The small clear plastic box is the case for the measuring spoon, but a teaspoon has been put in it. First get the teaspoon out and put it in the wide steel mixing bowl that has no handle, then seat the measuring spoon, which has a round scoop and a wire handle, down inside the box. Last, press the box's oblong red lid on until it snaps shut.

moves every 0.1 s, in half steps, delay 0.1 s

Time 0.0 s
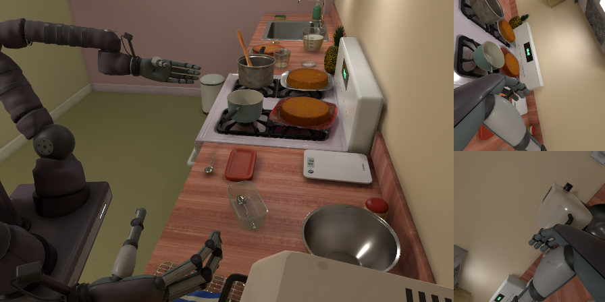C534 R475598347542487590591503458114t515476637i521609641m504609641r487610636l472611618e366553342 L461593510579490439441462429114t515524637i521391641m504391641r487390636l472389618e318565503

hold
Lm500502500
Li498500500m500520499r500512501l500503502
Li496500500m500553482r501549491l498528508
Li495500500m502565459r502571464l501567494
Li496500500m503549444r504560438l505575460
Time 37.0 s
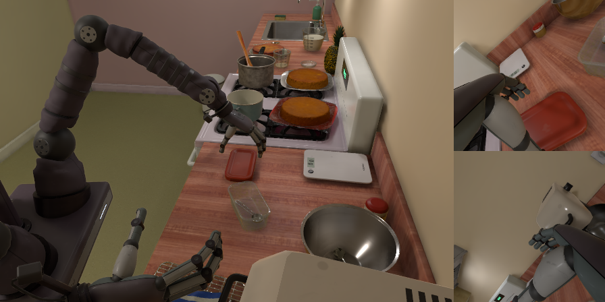C534 R475598347542487590591503458114t515476637i521609641m504609641r487610636l472611618e365554342 L506665496500600500402500519114t516524637i521391641m504390640r488390636l472389618e404560493

hold
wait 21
L496516499
L496532499
L496546499
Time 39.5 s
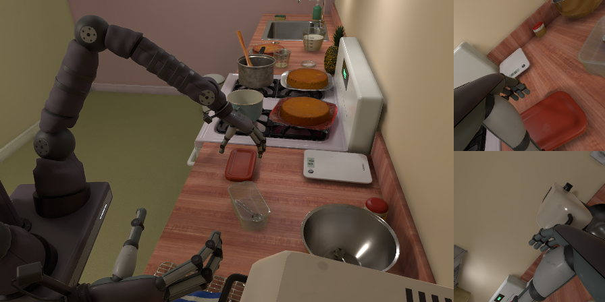C534 R475598347542487590591503458114t515476637i521609641m504609641r487610636l472611618e365554342 L505667496500600500402500519114t516524637i521391641m504390640r488390636l472389618e405561493

L498548500
L498546500
L498540500
L498526501
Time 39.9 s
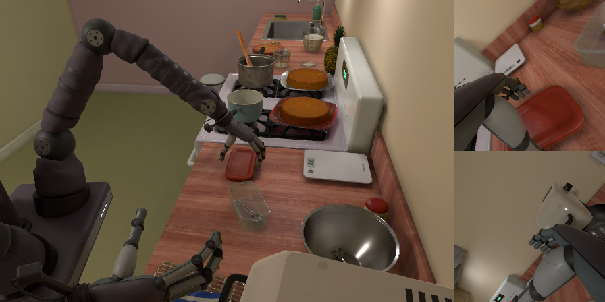C534 R475598347542487590591503458114t515476637i521609641m504609641r487610636l472611618e365554342 L505675496500600500402500519114t516524637i521391641m504390640r488390636l472389618e408563494

L498514500
hold
hold
hold
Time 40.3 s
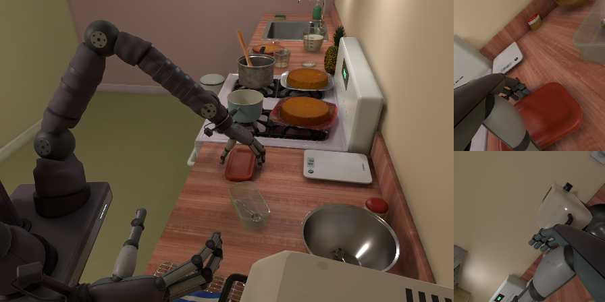C534 R475598347542487590591503458114t515476637i521609641m504609641r487610636l472611618e365554342 L505677496500600500402500519114t516524637i521391641m504390640r488390636l472389618e409564494

L498498501
hold
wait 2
Lt499481503i500511499m500511500r500511500l501508503
Lt499478503i500512500m500512500r500512500l501511503
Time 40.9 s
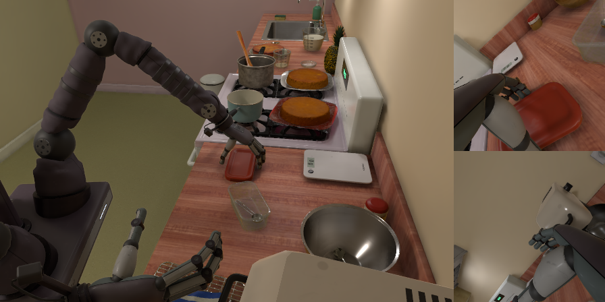C534 R475598347542487590591503458114t515476637i521609641m504609641r487610636l472611618e365554342 L505677496500600500402500519114t516524637i521391641m504391640r488390636l472389618e409564494

Lt500481501i500511499m500512500r500512500l500511502
Lt500499500i500501500m500501500r500506500l500508500
Lt499493501i500506501m500503500r500502500l500502499
Lt498483502i499511501m500506500r500503500
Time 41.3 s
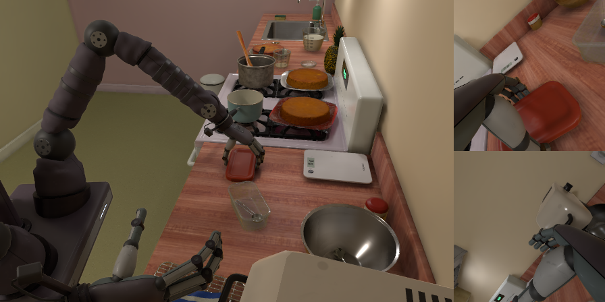C534 R475598347542487590591503458114t515476637i521609641m504609641r487610636l472611618e365554342 L505677496500600500402500519094t516508639i521399640m504399640r488400636l473402621e409564494

Lt499473501i499514501m500507500r500503500
Lt500475501
Li500515501m501508500r500504501
hold
hold
